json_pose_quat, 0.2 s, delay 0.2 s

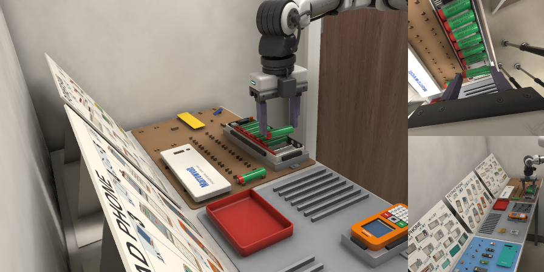R 526 -143 83, 0 0 -100, -95 -30 0, 64. Base. Camera 670 556 405, 3 -90 -43, -99 2 -10
{"arm": {"position": [0.526, -0.143, 0.083], "rotation": [0.001, -0.808, 0.590, -0.001], "gripper": 0.064}, "base": [0.000, 0.000, 0.000]}

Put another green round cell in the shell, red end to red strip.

{"arm": {"position": [0.523, -0.144, 0.076], "rotation": [0.001, -0.841, 0.541, 0.003], "gripper": 0.054}}
